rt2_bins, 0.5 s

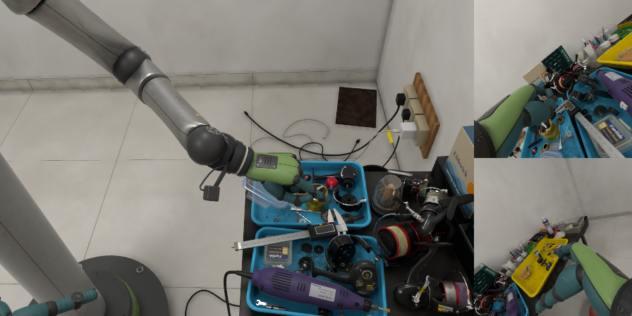R 539 -88 238, 56 71 -43, 78 -63 -2, 96, tips 15 -12 123, 21 106 124, 4 106 125, -13 107 122, -28 104 102. L 608 339 90, 39 17 -90, -80 -42 -43, 0, tips 36 -83 87, 21 -106 124, 5 -32 72, -8 -25 74, -20 -35 101. Camera 841 -118 784, -43 52 -73, 81 58 -7

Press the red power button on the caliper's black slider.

0 128 128 128 128 128 128 0 128 128 128 128 128 128 128 128 128 128 128 128 128 128 128 133 125 117 131 134 124 255 128 128 128 128 128 128 128 124 124 127 126 124 131 130 125
